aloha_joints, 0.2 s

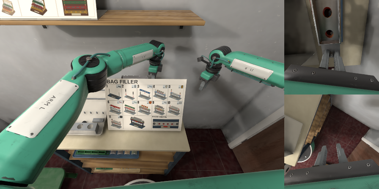R joints 89 61 -93 92 -91 86 -1, 617 -419 157, 1 0 -100, 53 -85 0, 27. L joints 92 -14 -104 36 -77 83 117, 716 -131 155, 0 0 -100, 93 -36 0, 14. Torso joints 654. Base. Camera 137 -10 626, 69 -6 -72, -8 -100 0
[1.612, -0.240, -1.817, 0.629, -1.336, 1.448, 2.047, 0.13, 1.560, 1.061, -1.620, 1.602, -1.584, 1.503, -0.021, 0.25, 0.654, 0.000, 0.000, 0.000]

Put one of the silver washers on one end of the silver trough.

[1.612, -0.238, -1.817, 0.631, -1.337, 1.447, 2.048, 0.00, 1.561, 1.061, -1.620, 1.603, -1.584, 1.503, -0.020, 0.25, 0.654, 0.000, 0.000, 0.000]
